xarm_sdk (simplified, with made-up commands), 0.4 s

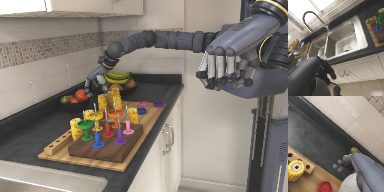R 648 -219 141, 0 0 -100, 84 -55 0, 62, tips 15 8 124, 24 85 126, 6 85 126, -10 41 66, -21 39 59. L 440 440 307, 0 0 -100, -99 17 0, 6, tips 17 -32 106, 18 -63 108, 7 -43 74, -10 -40 66, -22 -39 60. Base. Camera 684 791 437, -23 -92 -31, -96 26 -6
right.set_servo_cartesian([647.9, -218.8, 141.1, 180.0, -0.1, 56.6])
right.set_gripper_position(553)
right.move_thumb(15.3, 7.9, 124.4)
right.move_index(23.9, 85.5, 125.8)
right.move_middle(6.4, 85.1, 125.7)
right.move_ring(-9.8, 40.6, 66.1)
right.move_little(-21.5, 39.4, 59.4)
left.set_servo_cartesian([440.3, 440.0, 307.3, -180.0, 0.1, -99.7])
left.set_gripper_position(57)
left.move_thumb(17.3, -31.7, 106.5)
left.move_index(18.1, -62.9, 107.7)
left.move_middle(6.5, -43.3, 73.7)
left.move_ring(-9.8, -40.3, 66.1)
left.move_little(-21.6, -39.1, 59.8)
base.move(0.0, 0.0, 0.0)

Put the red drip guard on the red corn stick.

right.set_servo_cartesian([637.6, -253.8, 115.8, 180.1, 0.1, 56.6])
right.set_gripper_position(554)
right.move_thumb(15.3, 8.0, 124.4)
right.move_index(23.8, 86.0, 125.8)
right.move_middle(6.4, 85.3, 125.7)
right.move_ring(-9.9, 40.6, 66.2)
right.move_little(-21.2, 39.4, 59.1)
left.set_servo_cartesian([440.0, 440.7, 307.4, -180.0, 0.1, -99.7])
left.set_gripper_position(56)
left.move_thumb(17.3, -31.7, 106.4)
left.move_index(18.3, -62.4, 108.1)
left.move_middle(6.5, -43.6, 73.3)
left.move_ring(-9.8, -40.3, 65.7)
left.move_little(-21.8, -39.6, 59.1)
base.move(0.1, 0.0, 0.0)
